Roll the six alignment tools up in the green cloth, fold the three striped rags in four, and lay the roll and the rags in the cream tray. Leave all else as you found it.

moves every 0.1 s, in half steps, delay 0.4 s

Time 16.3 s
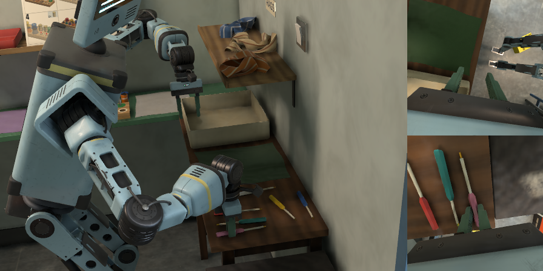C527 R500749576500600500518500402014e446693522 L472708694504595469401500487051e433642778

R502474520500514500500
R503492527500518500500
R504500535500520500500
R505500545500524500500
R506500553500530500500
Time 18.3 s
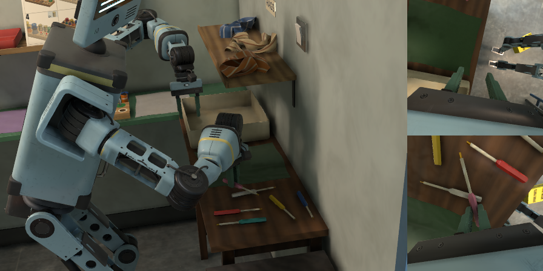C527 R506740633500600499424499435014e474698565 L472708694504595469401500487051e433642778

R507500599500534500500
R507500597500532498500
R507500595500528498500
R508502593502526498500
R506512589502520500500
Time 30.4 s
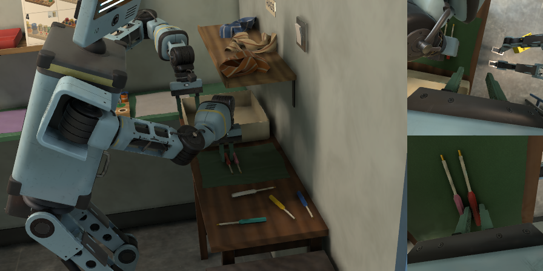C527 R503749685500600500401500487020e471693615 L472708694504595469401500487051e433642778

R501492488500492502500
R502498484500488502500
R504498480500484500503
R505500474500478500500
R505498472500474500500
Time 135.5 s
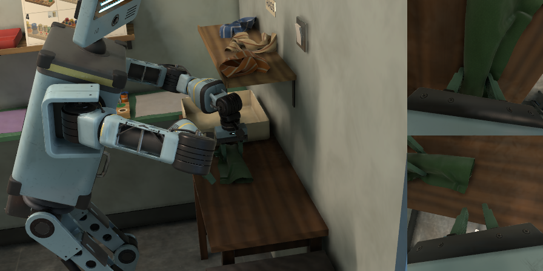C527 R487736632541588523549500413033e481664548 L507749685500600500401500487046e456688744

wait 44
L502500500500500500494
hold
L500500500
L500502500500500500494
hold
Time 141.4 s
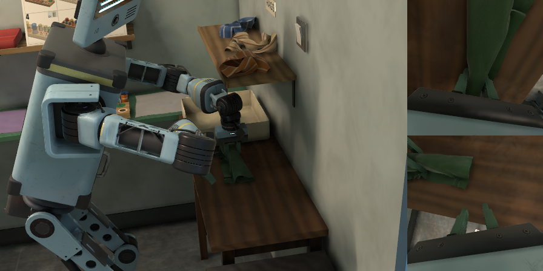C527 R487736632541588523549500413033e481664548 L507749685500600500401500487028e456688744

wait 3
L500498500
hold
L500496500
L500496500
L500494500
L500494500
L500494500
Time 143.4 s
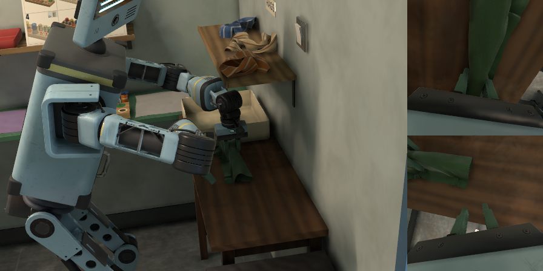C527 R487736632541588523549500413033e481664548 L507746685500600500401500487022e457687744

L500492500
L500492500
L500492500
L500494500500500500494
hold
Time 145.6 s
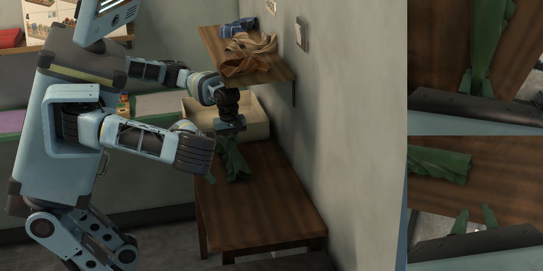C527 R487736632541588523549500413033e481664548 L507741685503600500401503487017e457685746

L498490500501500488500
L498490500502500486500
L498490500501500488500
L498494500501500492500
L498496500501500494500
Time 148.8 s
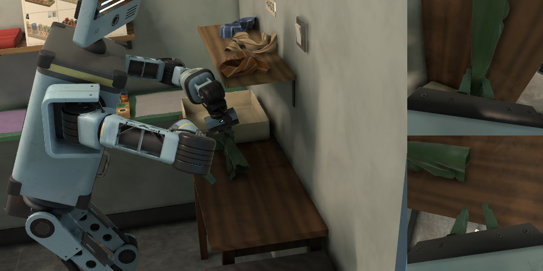C527 R487736632541588523549500413033e481664548 L506734685526597503404526487017e454683752

L496462504503500476500
L496460504503500476500
L498462504503500476500
L498468504504500480500
L498476504504500486500
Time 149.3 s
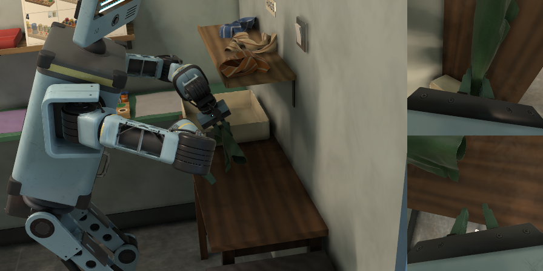C527 R487736632541588523549500413033e481664548 L504724686546589506412546489016e452681756

L500486502501500492500
hold
hold
hold
hold
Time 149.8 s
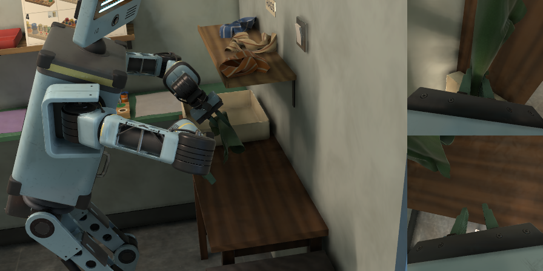C527 R487736632541588523549500413033e481664548 L503716687561579508422561490016e451679758

hold
B500498500
B500496500
B500495500
B500493500
B500492500
B500491500
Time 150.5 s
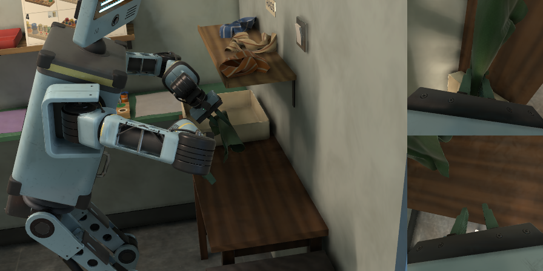C527 R487736632541588523549500413033e481664547 L503716687561579508422562490016e451679757

B500490500
B500490501
B500490501
B500491500
B500492500
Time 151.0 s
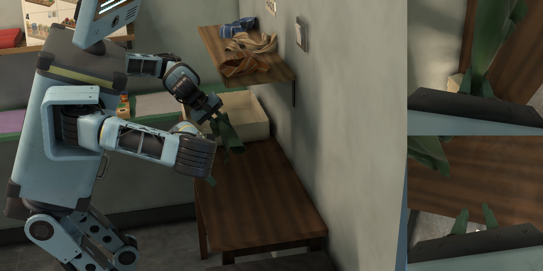C527 R488736627541588523549500413033e481664543 L504716682561579508422562490016e452679752

B500492500
B500493500
B500495500
hold
hold
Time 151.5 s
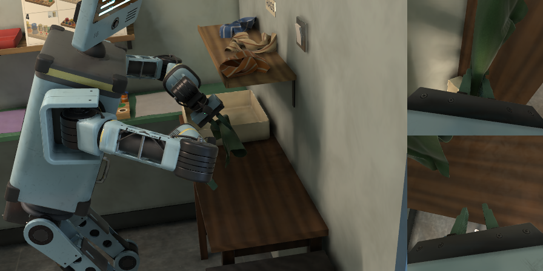C527 R488736623541588523549500413033e482664539 L504716678561579508422562490016e452679748

hold
hold
hold
hold
hold
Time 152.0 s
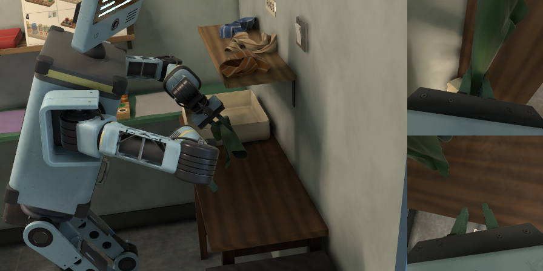C527 R488736621541588523549500413033e482664537 L505716676561579508422562490016e453679746

hold
hold
hold
hold
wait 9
L498498514
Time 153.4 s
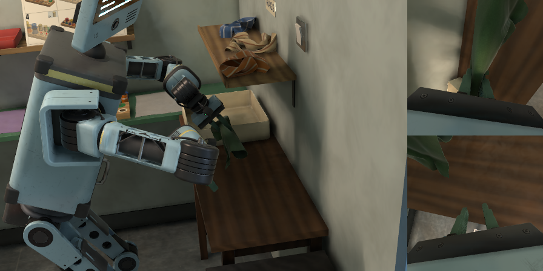C527 R488736621541588523549500413033e482664537 L505716676561579508422562490016e453679746

L495498530500500498500
L493496547
L491496559500500498500
L491496565500500498500
L490496567500500496500
L491496565
L491496565
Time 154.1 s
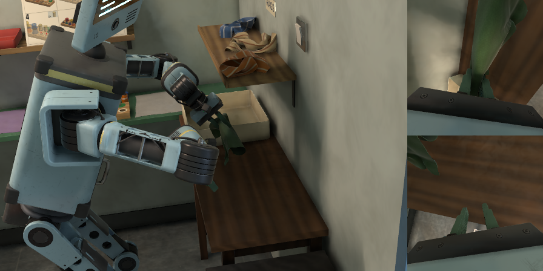C527 R488736621541588523549500413033e482664537 L503715685562578508423563490016e446678754

L491498565
L490498567
L490498567500498498500
L490498569
L490500573
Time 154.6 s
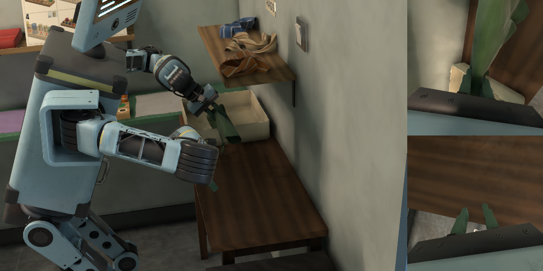C527 R488736621541588523549500413033e482664537 L501715703563577508424564490016e430673767

L491500578
L491498579
L491498579
L491500578
L491500576
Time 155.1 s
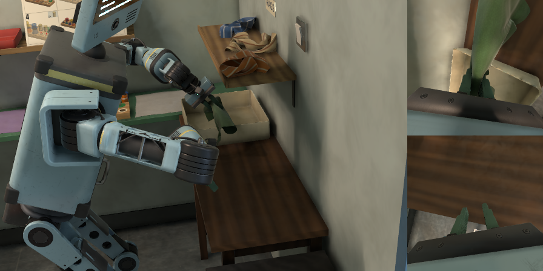C527 R488736621541588523549500413033e482664537 L499715723564576509424565490016e412667776

L492498572
L494498568
L495500562
L496500556
L497500548
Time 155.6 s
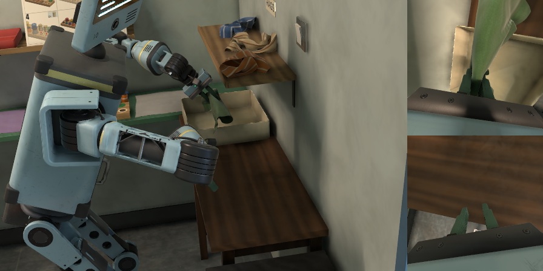C527 R488736621541588523549500413033e482664537 L496714744564576509424564490016e396659780

L499500540
L506504533
L513508528
L521518527
L532524524
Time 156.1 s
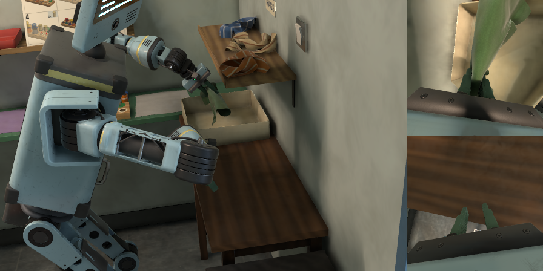C527 R488736621541588523549500413033e482664537 L496715757564576509424564490016e390656780

L540532523
L542532519
L535528512e537514496
L525520507
L516508504
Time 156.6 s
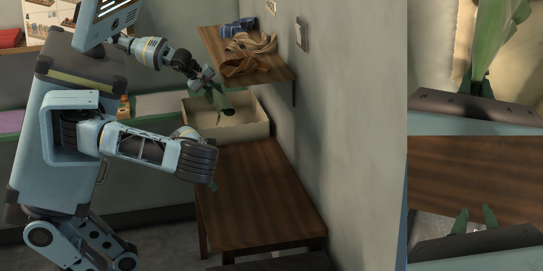C527 R488736621541588523549500413033e482664537 L501719765564577509424564490016e392658780

hold
hold
L498498500
hold
hold
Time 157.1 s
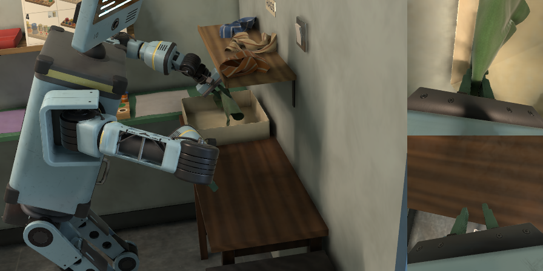C527 R488736621541588523549500413033e482664537 L509725767564576509424564490016e401662779

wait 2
L512502501501500492500
L526504503502500484500
L542506505503500474500
L550508506506500468500
L546512505505502470500
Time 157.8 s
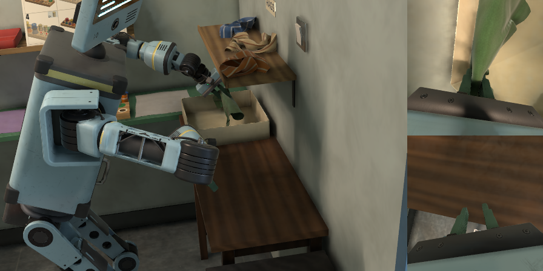C527 R488736621541588523549500413033e482664537 L509725767565575509426566490016e401662779

L540512504503502474500
L528512503502500480500
L522510498502500486500
L518508498501500490500e499548488
L516510502501500490500e494564483
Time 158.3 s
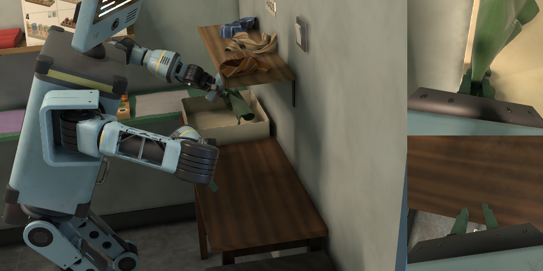C527 R488736621541588523549500413033e482664537 L521728769582556511444583493016e405669777

L510520503503500492500e490564481
L506518505e492548485
L498516502e493528491
L494514499498500502500e494512495
L490512499498500504500e494504497
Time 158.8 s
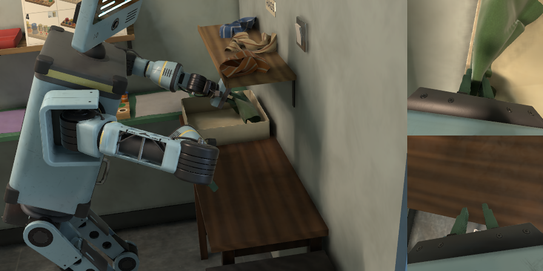C527 R488736621541588523549500413033e482664537 L526732769587548511453588494016e405682774

L486516498499500506500e494502499
L484516498499500506500e494502501
L484514498499500508500e494500501
L486512498499500508500e496498502
L486512498499500510500e498492504
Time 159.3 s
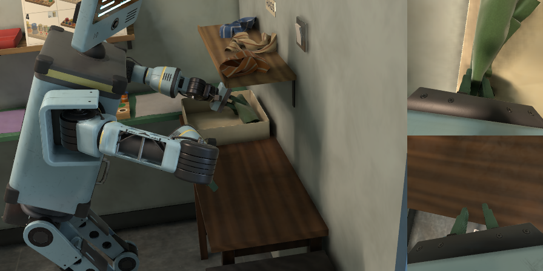C527 R488736621541588523549500413033e482664537 L523736769586550511451587493016e403686772

L484516498499500512500
L486512496498500514500
L484514496498500516500
L484512498498500516500
L486510498499500512500
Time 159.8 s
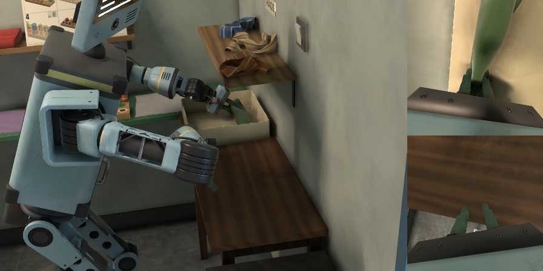C527 R488736621541588523549500413033e482664537 L519740769581557511443582493016e402685773

L492506499497500508500
hold
hold
hold
hold
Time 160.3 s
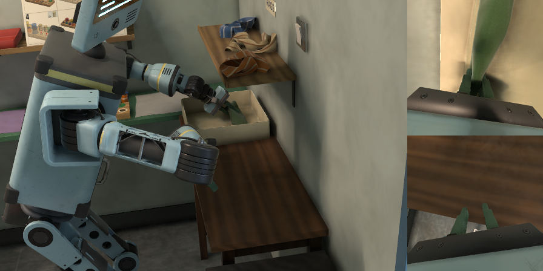C527 R488736621541588523549500413033e482664537 L516743768574567509434574491016e403682774

L502496500500500500510
L504496500500500500517
L506496501
L506496501
L504496500
hold
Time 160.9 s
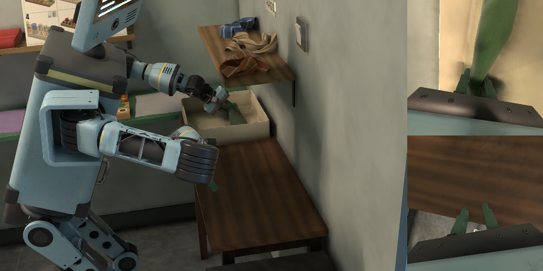C527 R488736621541588523549500413033e482664537 L516743768574567509433574491033e403681774

hold
L500500500500500500503
hold
hold
hold
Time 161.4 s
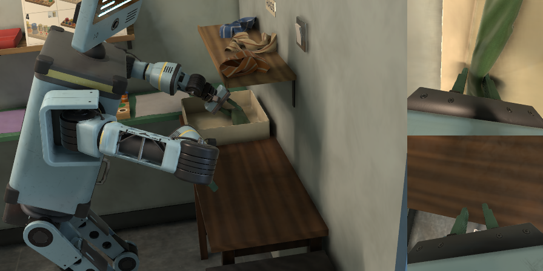C527 R488736621541588523549500413033e482664537 L517742768574567509433574491033e404681774

hold
L498498500
L496496500
L494494499
L490492497
L486488498
L482484498
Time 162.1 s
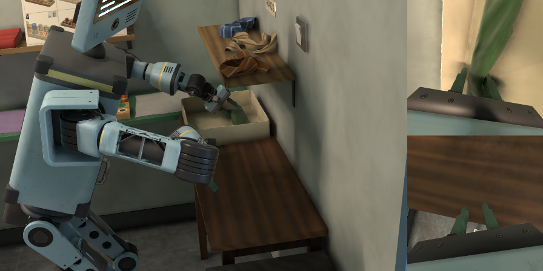C527 R488736621541588523549500413033e482664537 L517742768574567509433574491036e404681774

L480480498
L478480498
L476480495
L474478495
L469472490500500502500
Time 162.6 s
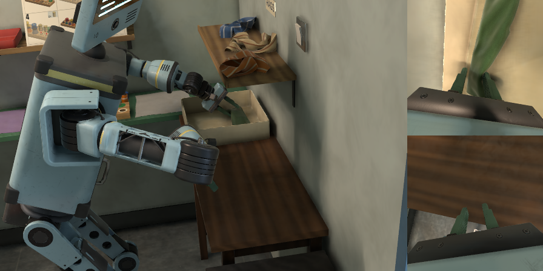C527 R488736621541588523549500413033e482664537 L513739767574567509433574491036e400677776

L465468486500500504500
L460464483500500504500
L458464481499500506500
L464468484499500506500
L473476487500500504500
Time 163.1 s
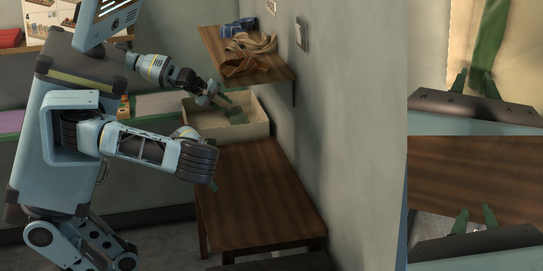C527 R488736621541588523549500413033e482664537 L506732766573568509433574491036e394669778

L485488492
hold
hold
hold
hold
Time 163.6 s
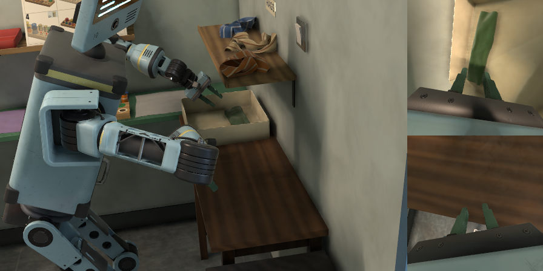C527 R488736621541588523549500413033e482664537 L497724762570571509430571491036e389659780

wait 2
Re500500502 Le498508500
hold
L500502500e494514499
Le498516498
L500502498e492516499
Le494520497
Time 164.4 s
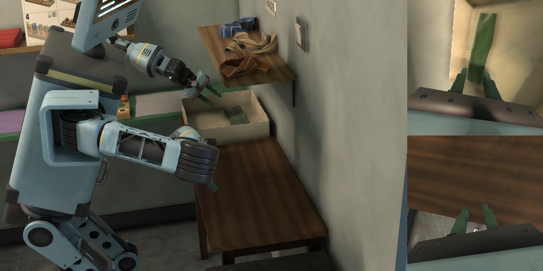C527 R488736621541588523549500413033e482664537 L496724762570571509430571491036e388660780

Le488528497
Le487536494
Le487546490
Le487556487
Le488564483
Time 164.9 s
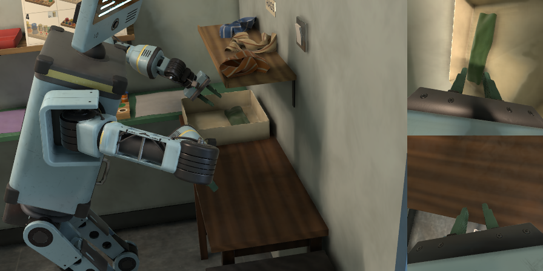C527 R488736621541588523549500413033e482664537 L497723762570571509430571490036e387665779

Le492552485
hold
hold
hold
L487494487496494500500
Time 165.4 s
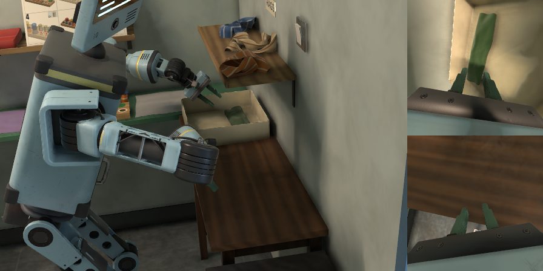C527 R488736621541588523549500413033e482664537 L496724762570571509430571490036e383679775

L473486473490488501500
L457478457484482502500
L448470446479476504500
L448466444477474503500
L456466447475474503503
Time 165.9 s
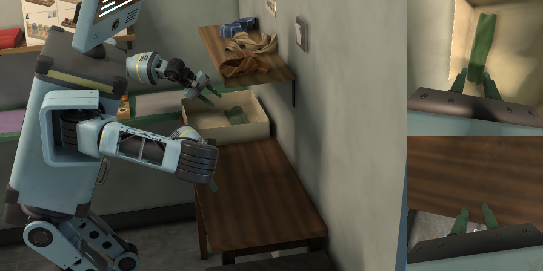C527 R488736621541588523549500413033e482664537 L495723760570571510430570487036e382680775

L467464450475476505500
L479462453475480505500
L489462456471484505500
L493462457469486505500
L497460459467486506500
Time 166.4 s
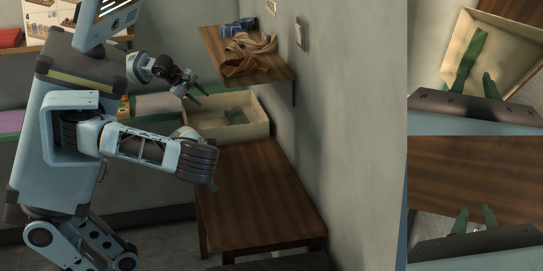C527 R488736621541588523549500413033e482664537 L482714746565575510435563458039e378685773

L499462460467488508503e530498505
L499462460465492508500
L498460462465492506500
L500458464465492506500
L500454464465490506500
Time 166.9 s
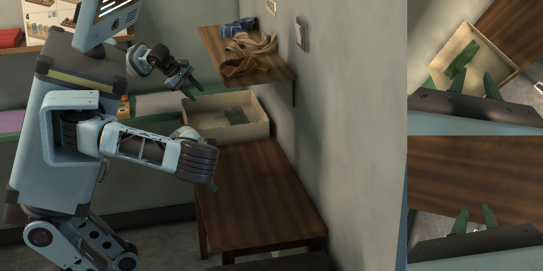C527 R488736621541588523549500413033e482664537 L480703734560580498440544433039e385684774

L502448466465490504500
L501444470470490503500
L501440474474486501500
L502434480480484498500
L506422487487482494500
